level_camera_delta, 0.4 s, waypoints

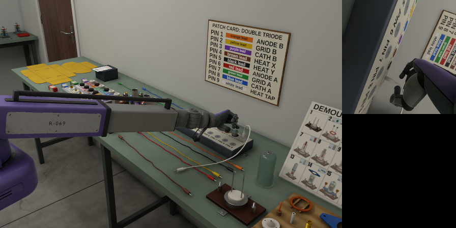R 293 621 1143, 90 34 -27, 29 -3 96, 7, tips 18 29 104, 18 67 105, 6 36 86, -9 31 78, -18 31 69. Base. Camera 708, 0 43 90, 100 -1 0

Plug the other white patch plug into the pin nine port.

R479490489503493517501t500500500i499500500m500500500r500500500l500501501 B500500500
